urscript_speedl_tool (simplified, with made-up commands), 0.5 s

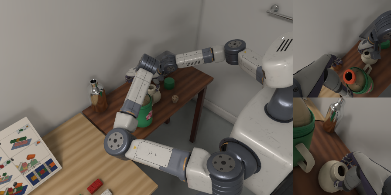R 0 933 984, 0 100 -1, -94 0 35, 59, tips 15 9 124, 21 85 126, 4 83 126, -12 77 122, -28 80 110. L -54 745 808, 0 100 0, 54 0 -84, 93, tips 15 9 124, 21 -97 125, 4 -100 125, -12 -100 121, -28 -98 105. Base. Camera 1010, -2 72 70, 100 3 0

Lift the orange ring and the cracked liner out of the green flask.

right: speedl(in_tool([0.016, -0.018, -0.131, -0.14, 0.23, 0.17]), a=5)
right: rq_move(0)
right: set_thumb([0.000, -0.050, -0.011])
right: set_index([0.000, 0.049, -0.011])
right: set_middle([0.000, 0.053, -0.008])
right: set_ring([0.000, 0.062, -0.010])
right: set_little([-0.002, 0.053, -0.023])
left: speedl(in_tool([0.000, 0.000, 0.030, 0.00, 0.00, 0.00]), a=5)
left: rq_move(75)
left: set_thumb([0.000, -0.015, 0.001])
left: set_index([0.000, 0.015, 0.000])
left: set_middle([0.000, 0.019, 0.000])
left: set_ring([0.000, 0.018, 0.000])
left: set_little([0.000, 0.013, 0.006])
set_base([0.000, 0.000, 0.000])
